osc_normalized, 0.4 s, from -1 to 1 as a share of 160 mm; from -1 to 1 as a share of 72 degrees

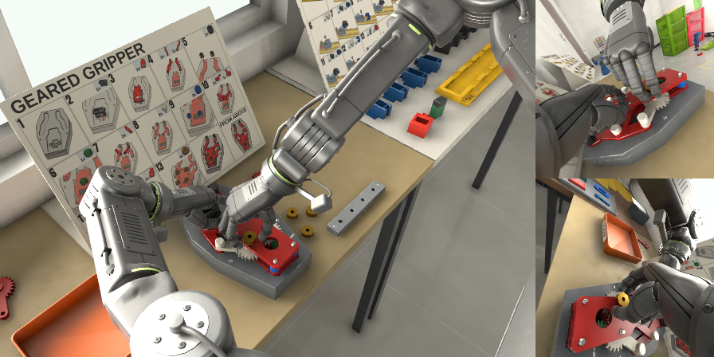R 491 -50 78, -1 -1 -100, 65 76 -2, 26, tips 13 20 104, 20 59 105, 5 59 106, -8 34 54, -18 33 49. L 557 -42 53, -32 -17 -93, 14 97 -22, 0, tips 27 -65 79, 24 -92 101, 4 -33 53, -8 -32 49, -19 -32 46. Base. Camera 200 315 701, 40 -57 -72, -81 -59 1

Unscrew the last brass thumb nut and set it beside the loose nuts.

[0.008, -0.008, -0.001, -0.001, 0.000, -0.657, 0.36, 0.000, 0.000, 0.000, 0.000, 0.000, 0.000, 0.000, -0.006, 0.000, 0.000, 0.000, 0.000, 0.000, 0.000, 0.000, 0.000, -0.003, 0.000, 0.000, 0.000, 0.000, 1.00, 0.000, 0.000, 0.000, 0.000, 0.000, 0.000, 0.000, 0.000, 0.000, 0.000, 0.000, 0.000, 0.000, 0.000, 0.000, 0.000, 0.000, 0.000]
